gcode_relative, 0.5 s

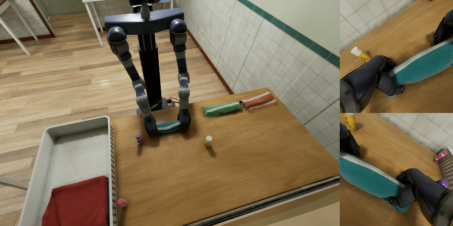R 587 -89 821, -2 17 -98, 100 -2 -2, 42, tips 15 18 124, 21 76 126, 4 74 126, -12 73 122, -28 90 109. L 589 80 820, -3 -18 -98, -100 2 3, 51, tips 15 -12 125, 21 -81 126, 4 -75 126, -13 -75 122, -28 -90 109. Base. Camera 1124 -126 1733, -58 15 -80, 26 97 -1

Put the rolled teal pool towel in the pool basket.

T1 G91 G1 X0.0 Y0.0 Z0.0 A0.0 B0.0 C0.0 S25.0
T1 M100 (thumb) 0.0 3.8 0.1
T1 M100 (index) 0.0 -9.1 0.2
T1 M100 (middle) 0.0 -8.4 0.2
T1 M100 (ring) 0.0 -7.6 0.1
T2 G91 G1 X0.1 Y0.5 Z0.5 A0.0 B0.0 C0.0 S32.0
T2 M100 (thumb) 0.1 -6.8 0.0
T2 M100 (index) 0.0 8.8 0.0
T2 M100 (middle) 0.0 8.4 0.2
T2 M100 (ring) 0.0 9.7 0.1
